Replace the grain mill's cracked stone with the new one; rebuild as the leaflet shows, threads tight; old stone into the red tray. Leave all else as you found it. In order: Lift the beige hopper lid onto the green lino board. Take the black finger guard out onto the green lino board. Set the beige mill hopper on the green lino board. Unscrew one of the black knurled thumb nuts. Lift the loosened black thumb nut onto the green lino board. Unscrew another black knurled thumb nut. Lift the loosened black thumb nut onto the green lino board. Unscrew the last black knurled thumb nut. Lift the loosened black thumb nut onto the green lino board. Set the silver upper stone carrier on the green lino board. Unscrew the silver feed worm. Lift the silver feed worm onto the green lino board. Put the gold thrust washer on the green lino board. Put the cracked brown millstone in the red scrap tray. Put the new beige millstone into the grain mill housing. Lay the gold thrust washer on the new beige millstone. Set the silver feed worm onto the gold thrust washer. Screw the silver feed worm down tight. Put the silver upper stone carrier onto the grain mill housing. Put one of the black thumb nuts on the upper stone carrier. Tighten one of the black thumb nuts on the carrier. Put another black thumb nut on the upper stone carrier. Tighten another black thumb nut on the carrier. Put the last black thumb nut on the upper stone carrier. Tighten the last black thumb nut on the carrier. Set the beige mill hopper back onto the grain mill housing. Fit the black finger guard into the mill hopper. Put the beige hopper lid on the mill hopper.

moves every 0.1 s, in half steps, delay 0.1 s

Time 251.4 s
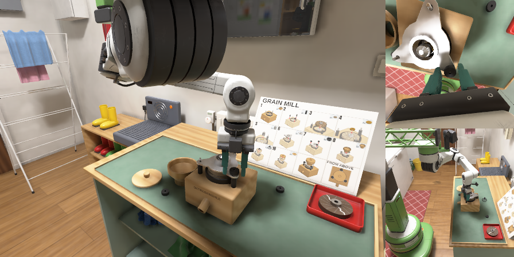C522 R526586381500600500597500477040e444510397

R531462514500470500500e546524518
R555490526500442500500e573532528
R568514531500412500500
R568526531500392500500
R566534531500382500500e582562513
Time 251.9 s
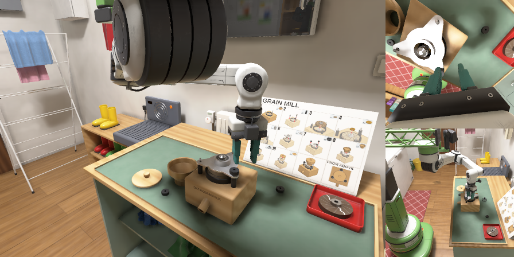C522 R538582386500600499597500526040e455518400

R563536530502380499500e583550510
R563538530503378500500e581554504
R562540529502378499500e582562496
R560542527502380499500e578564491
R559542528502380499500e580562487
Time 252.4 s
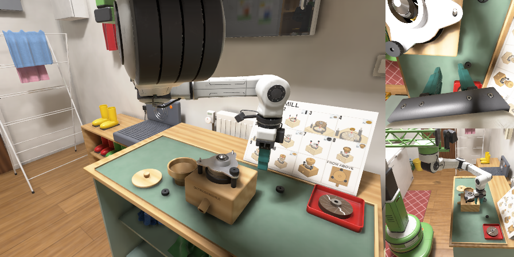C522 R555592395500600500521500598040e471531400

R559544528500380500500e581562482
R556550528500384500500e582558479
R554560525502400499500e580550477
R546562521502424499500
R526548511502458499500
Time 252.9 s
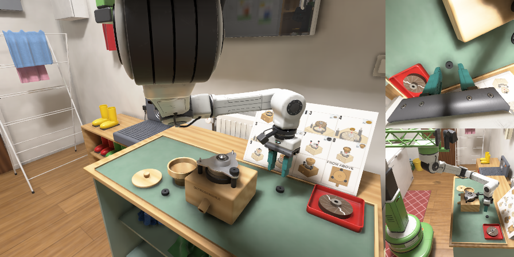C522 R570606403500600500429500571040e485544395

R508530504
R500514500502498499500
R499506498
R498502497
hold
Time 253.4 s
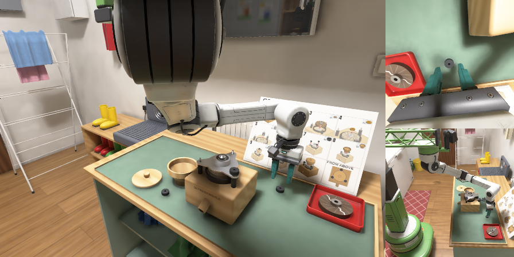C522 R572612404500600500421500561040e486546394

hold
R500502497
R500520497
R499538496
R499548496500502500500
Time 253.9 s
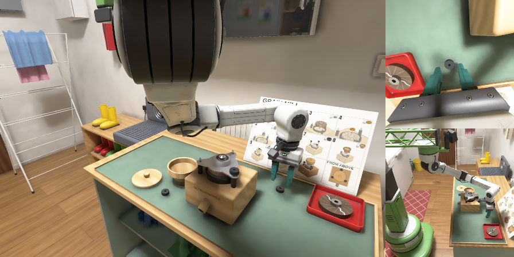C522 R572616403500600500421500562040e487548392

R499544498
R499530498
R498514497502500499478
R498504497
hold
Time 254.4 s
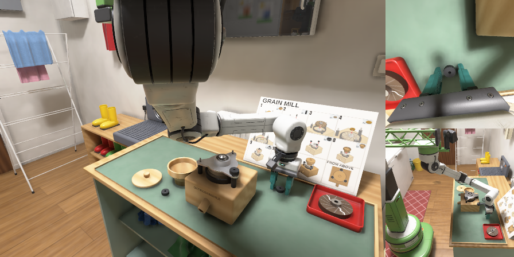C522 R572623403500600500422500562040e487551390

hold
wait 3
R499500498
R499500498500500500490
hold
hold
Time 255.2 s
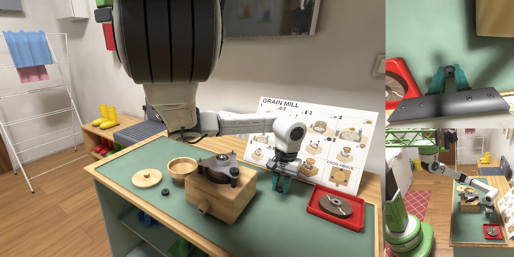C522 R572623403500600500422500562026e487551390

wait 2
R498482497e529488508
R496462498500496500500
R486438501500480500500
R471424502500458500500
R454418505500430500500
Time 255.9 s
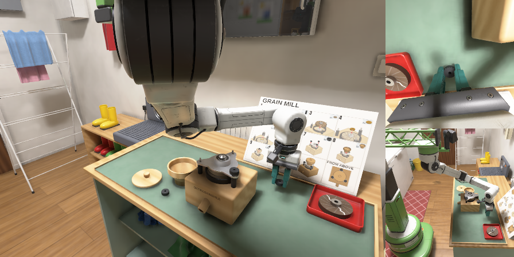C522 R570612404500600501413500550026e483548392

R440420507498408501500e475502496
R432426509497398500500e471506492
R427430510497398500500e466496498
R424434509500398500500e456462518
R423436510500396500500e450436530
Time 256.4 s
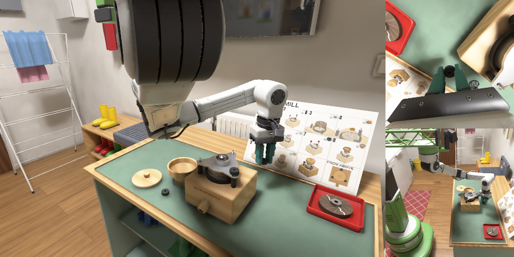C522 R552592407501600501407501464026e468546392

R418440511498396501500e446432525
R416446511497402500500e448442514
R422460509497424500500e454468499
R432480509500450500500e466480495
R459500506500476500500e492484503
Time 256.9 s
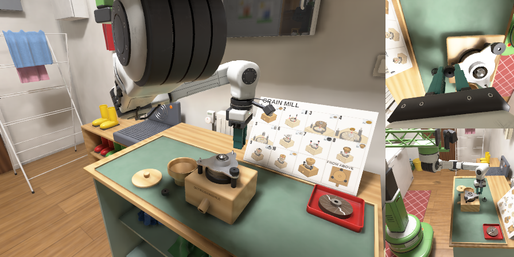C522 R532580410500600500456501410026e448533392

R484512499e514488512
R498512497
R499508498
R499502498500500500500
hold
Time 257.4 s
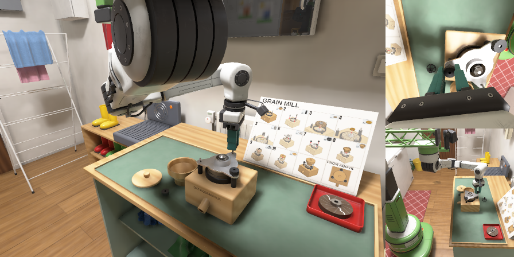C522 R530583411500600500459500409026e446531391

hold
R500502497
R500506497
R500510497
R500510497
R498510497
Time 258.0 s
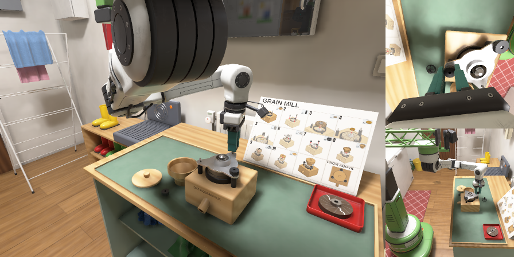C522 R531584411500600500459500409026e446532391

R498510497
R498514497
R500512497
R500508497
hold
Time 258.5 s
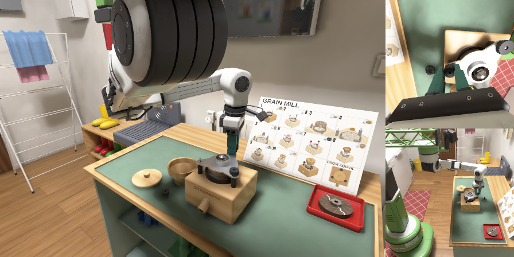C522 R530587411500600500459500409026e446533390

hold
R500504497500532500500
R500504497500564500500e527482522
R500504497500594500500
R500504497500612500500e526468528
R499504496500622500500
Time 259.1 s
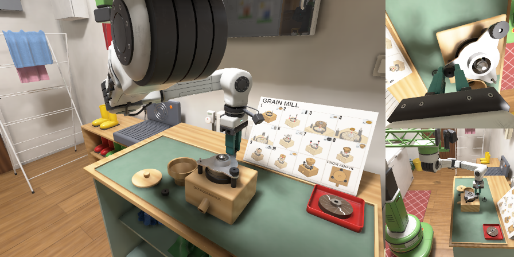C522 R530587411500600500420500440026e445527393

R499504496500624500500
R499504496500624500500e532472526
R499504496500624500500
R499504496501624502500
R498502497501624502500e535478524
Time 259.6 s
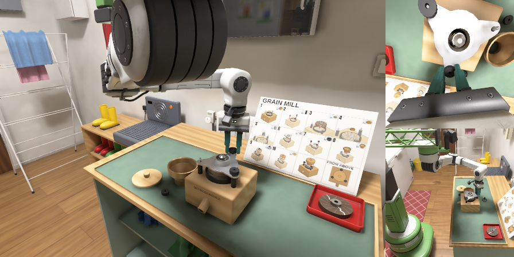C522 R530587411500600500411500545026e445517396

R499502498500624500500
R499502498500622500500
R499502498501622502500e540482523
R499502498501624502500
R499502498500622500500e532512513
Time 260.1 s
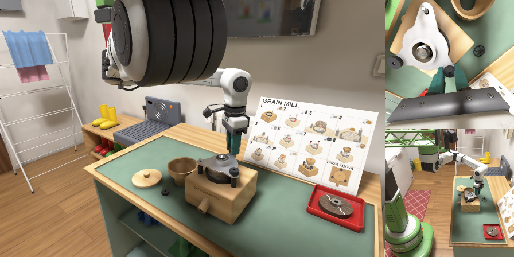C522 R530587411500600500501500600026e446509398

R499502498500618500500
R499502498500620500500
R499502498500622500500
R499502498502620499500e532528509
R500502497502618499500
